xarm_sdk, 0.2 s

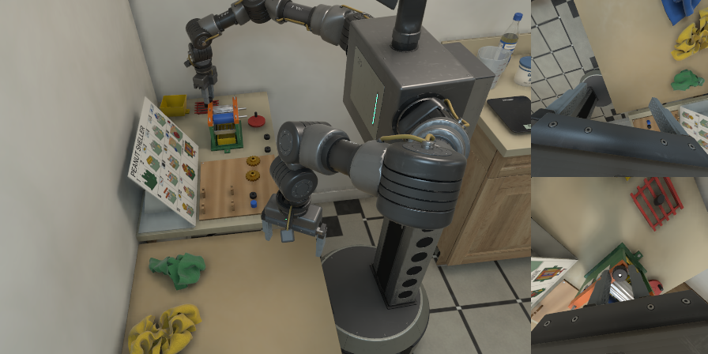R 565 -551 145, 0 0 -100, -53 -85 0, 32. L 401 340 314, 1 0 -100, 84 -54 1, 110. Base. Camera 508 874 1059, -7 -71 -70, -99 16 -6
right.set_servo_cartesian([564.9, -550.9, 144.9, 180.0, 0.1, -31.7])
right.set_gripper_position(243)
left.set_servo_cartesian([400.7, 339.6, 313.6, 179.7, -0.1, 57.4])
left.set_gripper_position(850)
base.move(0.0, 0.0, 0.0)

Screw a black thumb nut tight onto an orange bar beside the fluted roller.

right.set_servo_cartesian([564.2, -551.6, 144.8, 180.0, 0.1, -0.7])
left.set_servo_cartesian([400.6, 339.7, 313.4, 179.7, -0.1, 57.4])
